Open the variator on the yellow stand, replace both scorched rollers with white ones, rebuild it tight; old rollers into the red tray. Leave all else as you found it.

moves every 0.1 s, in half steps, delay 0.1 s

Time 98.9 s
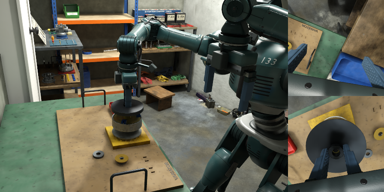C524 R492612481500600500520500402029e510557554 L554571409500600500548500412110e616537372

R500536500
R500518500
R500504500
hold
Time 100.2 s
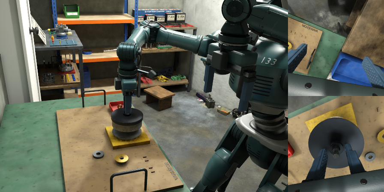C524 R492615481500600500520500402036e510559555 L554571409500600500548500412110e616537372

R490442487500486500503
R472462464500484500500
R455490437500482500500
R444514422502482501500
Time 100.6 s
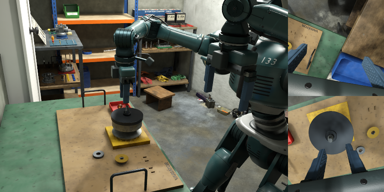C524 R487605474500600500532500405039e509553546 L554571409500600500548500412110e616537372

R442536421502484501505
R445554425499484502500
R449570435499484502503
R460584446499484502500
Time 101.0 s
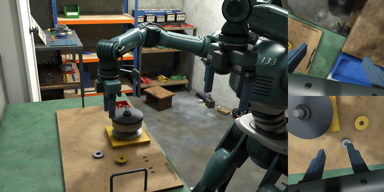C524 R477613460501600500542500409047e508557531 L554571409500600500548500412110e616537372

R467596455499482502503
R471600461499482502500
R479580474499486502500
R490544487
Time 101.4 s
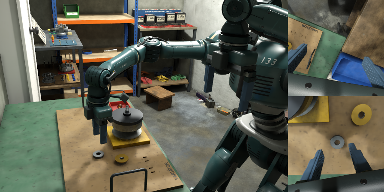C524 R471632451501600500552500415050e509568516 L554571409500600500548500412110e616537372

R496512498
hold
hold
R497536501
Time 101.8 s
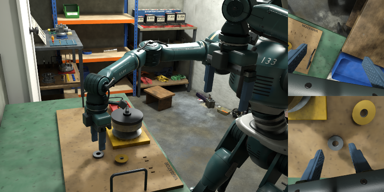C524 R470635450500600500554500416050e510571513 L554571409500600500548500412110e616537372

R497566501
R499560502
R500528500
hold
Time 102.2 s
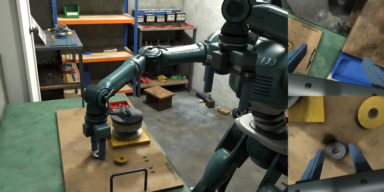C524 R470645450500600500554500416050e511576512 L554571409500600500548500412110e616537372

R500502500
hold
R500500500500500500460
R500500500500500500460
R500500500500500500460
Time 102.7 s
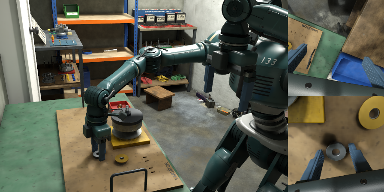C524 R470645450500600500554500416047e511577512 L554571409500600500548500412110e616537372

R500500500500500500462
hold
hold
R500494500
R500482500
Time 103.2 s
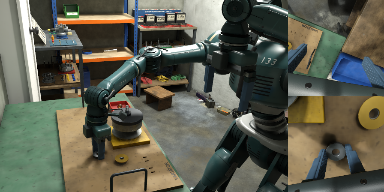C524 R470645450500600500554500416036e511577512 L554571409500600500548500412110e616537372

R504462506
R512442514
R520422526e488448549
R526410535e488442558
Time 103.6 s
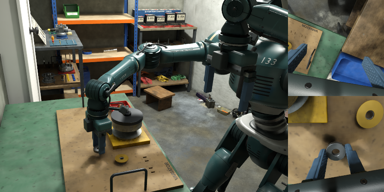C524 R471638451500600500554500416036e509573516 L554571409500600500548500412110e616537372

R534408547e492442570
R541412552
R546422561
R553434570
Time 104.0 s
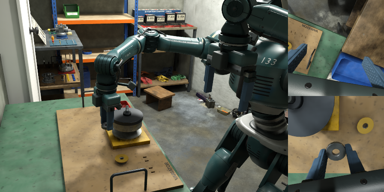C524 R478617462499600500554500416036e508559534 L554571409500600500548500412110e616537372

R558450579
R562466585
R551482569
R526492535
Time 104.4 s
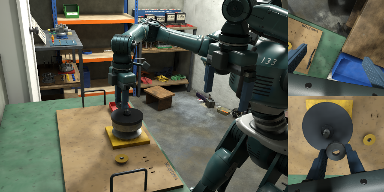C524 R489608476499600500554500416036e509556549 L554571409500600500548500412110e616537372

hold
hold
hold
R499516502
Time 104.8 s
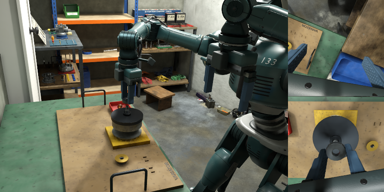C524 R492607481499600500554500416036e510556554 L554571409500600500548500412110e616537372

R500534500501500498500
R500548500
R498550499e497514501
R500536500
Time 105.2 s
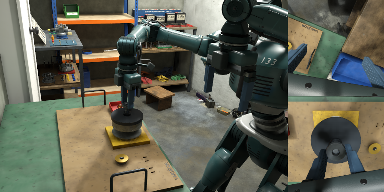C524 R492613481500600500554500416036e510558554 L554571409500600500548500412110e616537372

R500518500
R500506500
hold
hold
